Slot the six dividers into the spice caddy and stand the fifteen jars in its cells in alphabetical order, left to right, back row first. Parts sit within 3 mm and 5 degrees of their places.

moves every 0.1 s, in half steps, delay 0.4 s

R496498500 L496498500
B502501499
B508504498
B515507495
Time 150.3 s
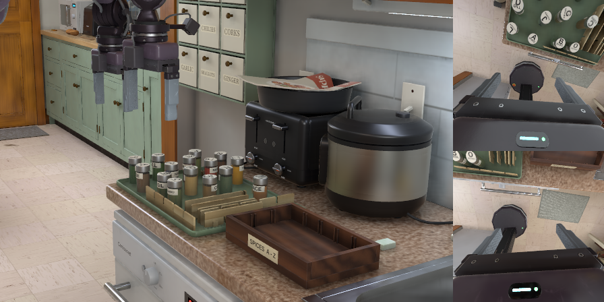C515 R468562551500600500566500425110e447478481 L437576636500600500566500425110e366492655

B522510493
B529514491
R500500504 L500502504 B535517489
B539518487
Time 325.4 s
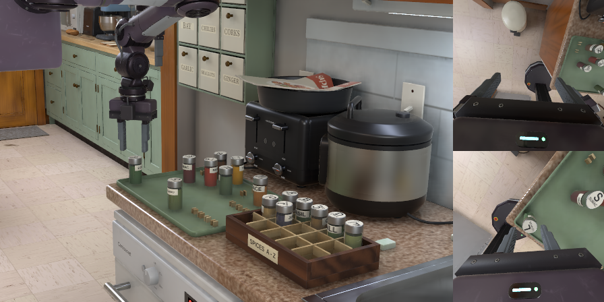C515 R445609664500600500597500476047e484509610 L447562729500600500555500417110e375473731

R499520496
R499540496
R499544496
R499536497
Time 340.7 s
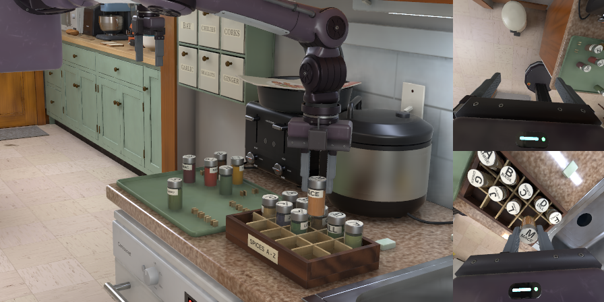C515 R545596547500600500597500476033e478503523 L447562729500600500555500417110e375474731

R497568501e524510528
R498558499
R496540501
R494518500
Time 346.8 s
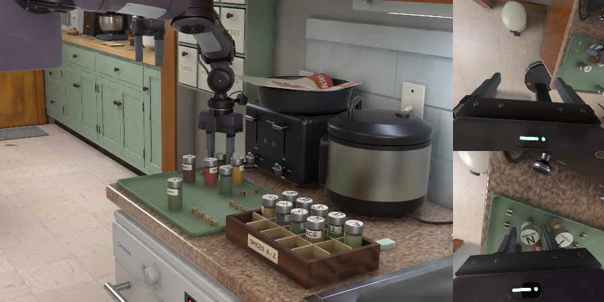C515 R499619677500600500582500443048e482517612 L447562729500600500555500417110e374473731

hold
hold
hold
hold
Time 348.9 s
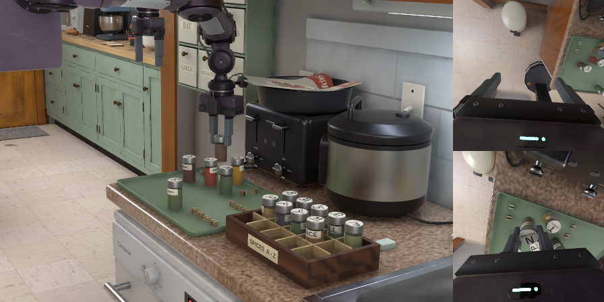C515 R500605675500600500582500443033e487509606 L447562729500600500555500417110e374473731

R536496400500492500500
R534496400500492500500
R533494403500492500500
R532496401498492499500
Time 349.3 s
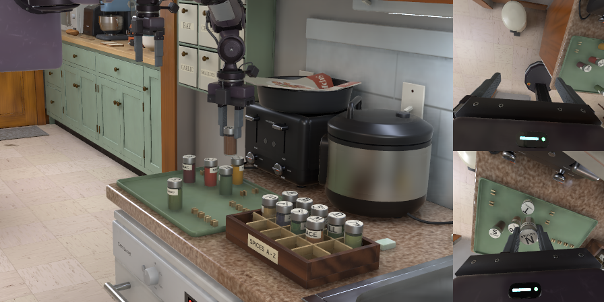C515 R507598654500600500583500444033e494500584 L447562729500600500555500417110e374474731

R534496402498492499500e494490434
R536494402500492500500
R536496402500492500500
R534496402498492499500
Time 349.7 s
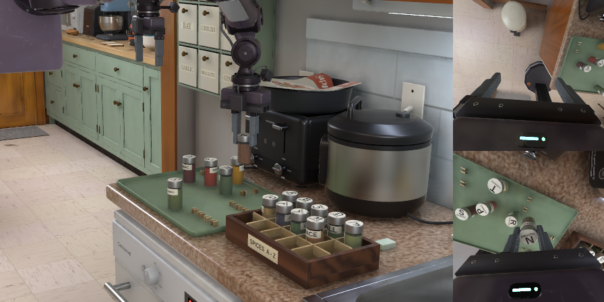C515 R516597632500600500587500450033e495499564 L447562729500600500555500417110e374474731

R534494402498492499500
R533496403500492500500
R533496403500492500500
R533494403498492499500
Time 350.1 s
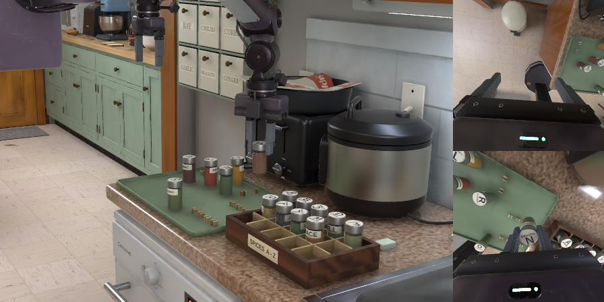C515 R523597613500600500589500455033e493497551 L447562729500600500555500417110e375473731

R531494403498492499500
R533494403500492500500
R533494403500492500500
R533496403498492499500
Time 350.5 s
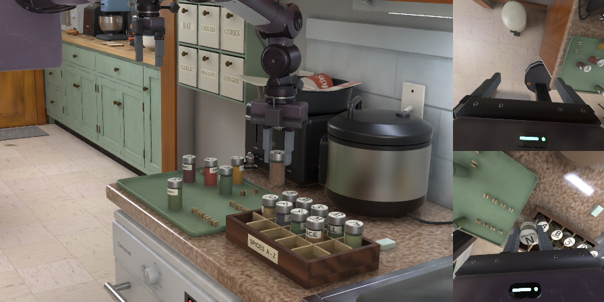C515 R531596591500600500592500461033e488498537 L447562729500600500555500417110e375473731

R532496405498492499500e493496491
R531494409498488499500
R529492415499488497500
R524496423500492500500
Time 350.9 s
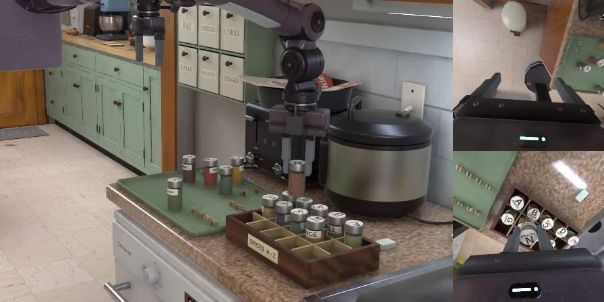C515 R539595569500600500594501467033e482500528 L447562729500600500555500417110e375473731

R520498433
R517502447
R513504460
R503502480e508512507
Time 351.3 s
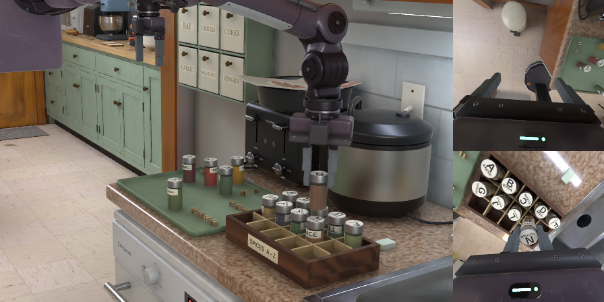C515 R547595549500600500597500475033e480500526 L447562729500600500555500417110e375473731

R498498495499500497500
hold
hold
hold
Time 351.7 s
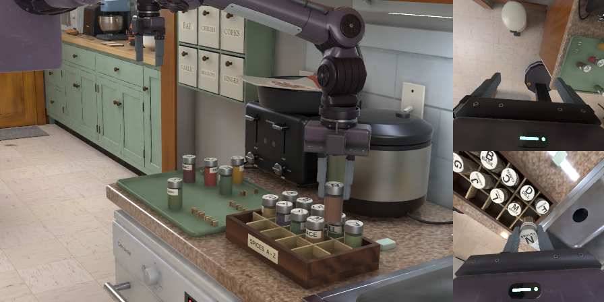C515 R551596536499600500597501476033e482501527 L447562729500600500555500417110e375474731

hold
R497498503
R495498507
hold
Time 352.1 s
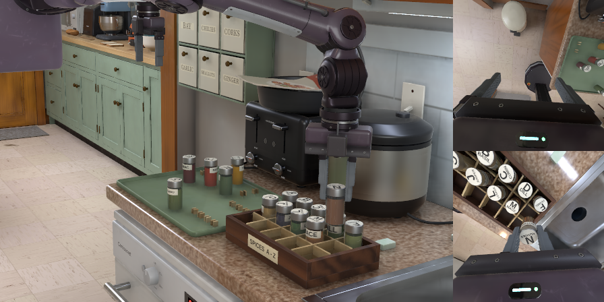C515 R552596536500600500597500476033e481502526 L447562729500600500555500417110e375474731

hold
hold
R495518502
R495542502
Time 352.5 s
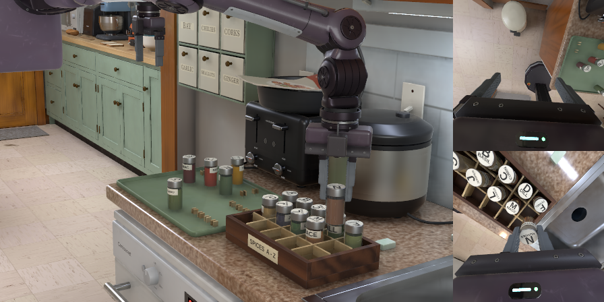C515 R552596536500600500597500476033e481502527 L447562729500600500555500417110e375474731

R497560501
R497568501
R496558501
R495538502
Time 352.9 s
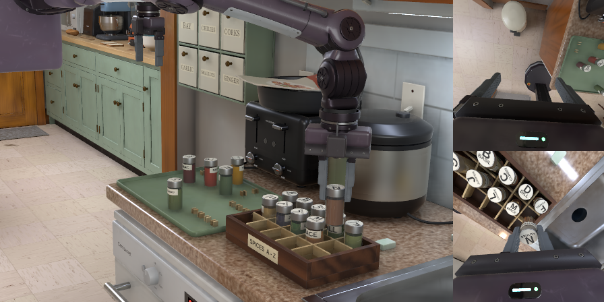C515 R551599537500600500597500476033e482503528 L447562729500600500555500417110e375474731

R496516501
R496502501
hold
hold
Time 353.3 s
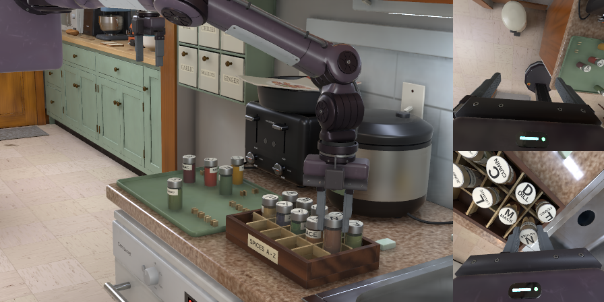C515 R551612537500600500597500476033e484508531 L447562729500600500555500417110e375474731

R498500499
R498502499
R496502499
R496500501500500500510
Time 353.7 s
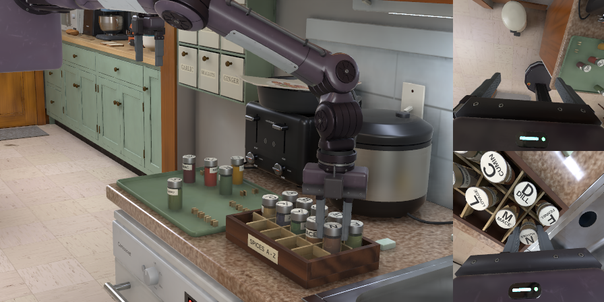C515 R551615537500600500597500476033e484509532 L447562729500600500555500417110e375474731

R496498501
hold
hold
hold
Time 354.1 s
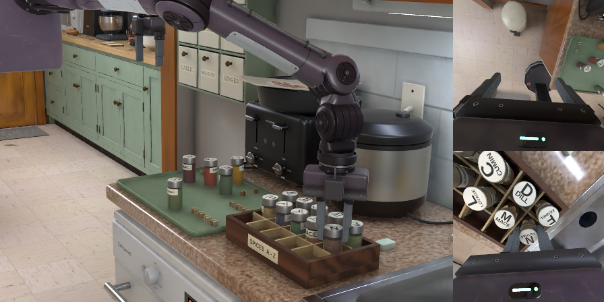C515 R552616536500600500597500476033e485509532 L447562729500600500555500417110e375474731

hold
hold
R496498501
hold
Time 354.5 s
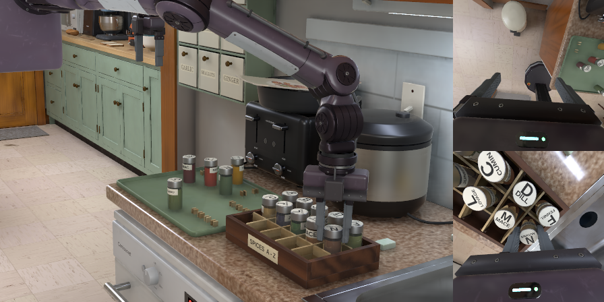C515 R552616537500600500597500476041e485509532 L447562729500600500555500417110e375474731

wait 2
R496476501
R495450502
R488430510
R475424521500500500505
R455448543
R434478563
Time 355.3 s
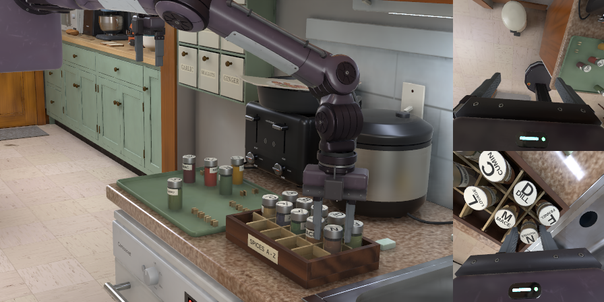C515 R551613536500600500597500476043e484507530 L447562729500600500555500417110e375474731

R426494573
R426498575
R426500575
R426500573
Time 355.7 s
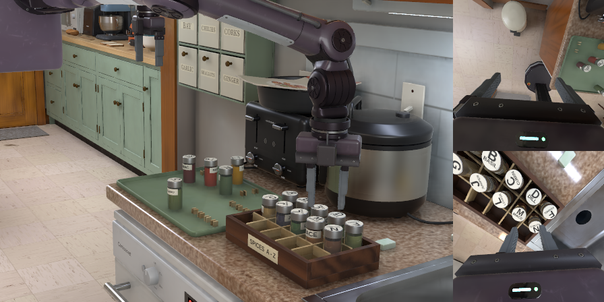C515 R546601542501600500597500476043e479504523 L447562729500600500555500417110e375474731

R426498573
R425498573
R424498574
R426498575e522494521
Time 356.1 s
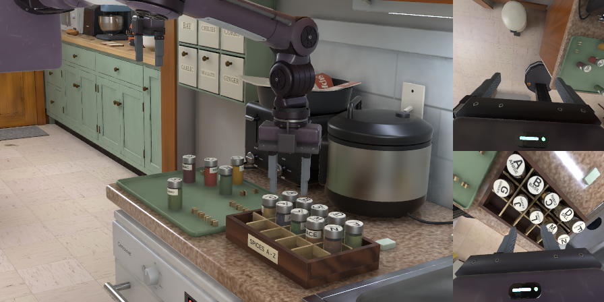C515 R529600560500600499597500476048e473505517 L447562729500600500555500417110e375474731

R426498573e526494527
R426500573e531496532
R426500573e537498543
R426498573e541496551
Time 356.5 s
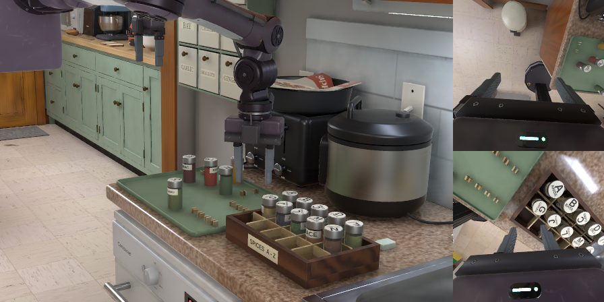C515 R512600577500600500597499476048e475504519 L447562729500600500555500417110e375473731

R426498573e540496559 Le507500498
R430498570502500501500e538498565
R437502562e535500566
R444508554
